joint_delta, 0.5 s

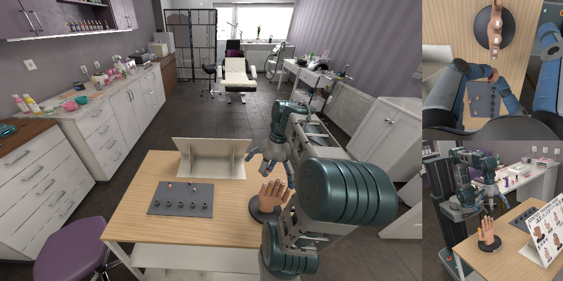R joints 2 -2 -12 111 -3 81 -137, 494 -1 273, 0 1 -100, -77 64 0, 11, tips 0 -13 156, 97 0 156, 0 17 157, -97 0 156. Torso joints 525. Base. Camera 26 173 752, 80 9 -59, 11 -99 0

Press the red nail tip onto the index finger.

R619461514496520492237489t500526482i500500500m500459467r500500500 B500500500
